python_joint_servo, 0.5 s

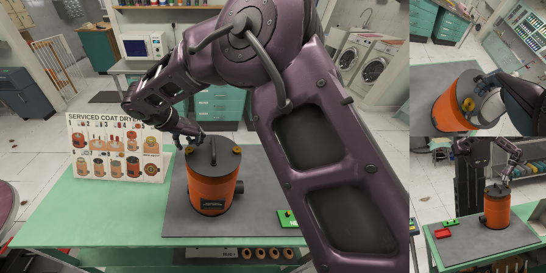R joints 130 -11 -137 84 119 -81 138, 493 13 306, 0 0 -100, 34 -94 0, 40, tips 12 13 104, 20 65 105, 5 66 105, -8 34 56, -17 33 50. Torso joints 744. Base. Camera 135 -7 653, 75 -6 -66, -8 -100 0
arm.servo_j([2.278, -0.196, -2.389, 1.470, 2.082, -1.412, 2.414])
arm.gripper.move(0.040)
arm.move_thumb(0.012, 0.013, 0.104)
arm.move_index(0.020, 0.065, 0.105)
arm.move_middle(0.005, 0.066, 0.105)
arm.move_ring(-0.008, 0.034, 0.056)
arm.move_little(-0.017, 0.033, 0.050)
torso.move(0.744)
base.move(0.000, 0.000, 0.000)

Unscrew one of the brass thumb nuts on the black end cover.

arm.servo_j([2.217, -0.204, -2.393, 1.466, 2.054, -1.403, 2.486])
arm.gripper.move(0.023)
arm.move_thumb(0.013, 0.026, 0.103)
arm.move_index(0.020, 0.058, 0.105)
arm.move_middle(0.005, 0.058, 0.105)
arm.move_ring(-0.008, 0.034, 0.055)
